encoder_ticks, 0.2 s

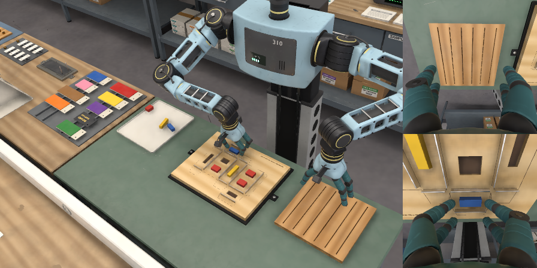R joints 57 25 -81 112 -106 96 -1, 304 -27 41, -23 1 -97, -8 -100 1, 50, tips 19 -33 131, 19 33 131, -19 32 131, -19 -32 131. L joints 106 80 -109 114 -88 86 -61, 414 356 152, 0 -1 -100, -8 -100 1, 112, tips 18 66 131, 19 -66 131, -19 -66 131, -19 66 131. Torso joints 771. Base. Camera 1202 594 1124, -55 -48 -68, -58 81 -10
2697,2338,1128,3322,840,3144,2033,50,19,-33,131,19,33,131,-19,32,131,-19,-32,131,3260,2958,810,3347,1045,3031,1355,112,18,66,131,19,-66,131,-19,-66,131,-19,66,131,771,0,0,2048

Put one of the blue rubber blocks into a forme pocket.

2702,2343,1138,3324,857,3151,2029,49,19,-33,131,19,33,131,-19,32,131,-19,-32,131,3260,2957,810,3347,1045,3031,1355,112,18,66,131,19,-66,131,-19,-65,131,-19,65,131,771,0,0,2048
